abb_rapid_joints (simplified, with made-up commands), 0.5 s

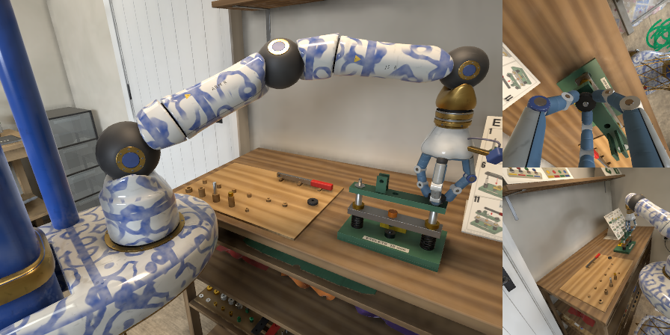R joints 16 63 -55 54 48 82 172, 541 -379 155, 0 0 -100, -64 77 0, 25, tips 0 -20 146, 17 9 146, -18 12 146. Torso joints 534. Base. Camera -104 -559 464, 59 72 -38, 76 -65 -6
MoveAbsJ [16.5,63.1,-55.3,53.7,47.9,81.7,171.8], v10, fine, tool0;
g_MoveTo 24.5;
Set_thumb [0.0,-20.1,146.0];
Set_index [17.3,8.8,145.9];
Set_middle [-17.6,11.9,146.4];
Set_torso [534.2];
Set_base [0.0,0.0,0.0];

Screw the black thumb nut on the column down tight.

MoveAbsJ [16.4,63.0,-55.3,53.6,47.7,81.8,171.7], v10, fine, tool0;
g_MoveTo 29.0;
Set_thumb [0.0,-22.8,146.1];
Set_index [19.7,10.2,145.9];
Set_middle [-19.9,13.1,146.3];
Set_base [0.1,0.0,0.0];
